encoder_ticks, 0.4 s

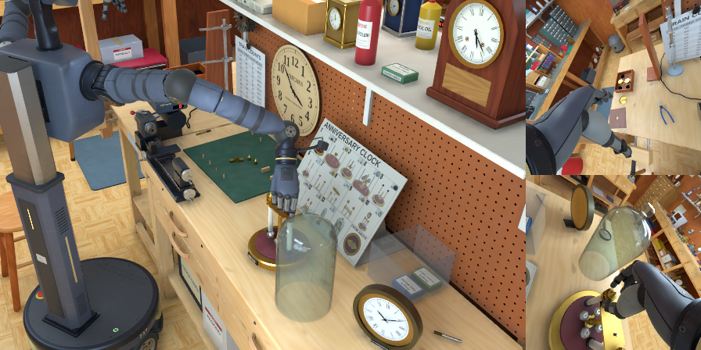R joints 38 114 -87 62 93 -69 108, 33 -853 178, 0 0 -100, -89 -45 0, 16, tips 16 25 125, 15 69 126, 7 43 70, -10 40 63, -22 39 57. L joints 109 42 -71 101 78 -99 56, 541 175 456, 0 0 -100, -100 0 0, 96, tips 15 12 123, 21 -106 124, 4 -106 125, -13 -107 122, -28 -104 102. Torso joints 713. Base. Camera -1114 -1381 1111, 74 40 -54, 48 -88 0
2480,3341,1056,2751,3102,1265,3279,16,16,25,125,15,69,126,7,43,70,-10,40,63,-22,39,57,3290,2529,1236,3197,2939,926,2682,96,15,12,123,21,-106,124,4,-106,125,-13,-107,122,-28,-104,102,713,0,0,2048

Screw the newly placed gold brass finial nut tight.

2567,3474,941,2929,3012,1610,2949,16,15,25,125,15,68,126,6,44,73,-10,40,65,-22,39,58,3291,2530,1236,3198,2939,926,2682,96,15,12,123,21,-106,124,4,-106,125,-13,-107,122,-28,-104,102,712,0,0,2048
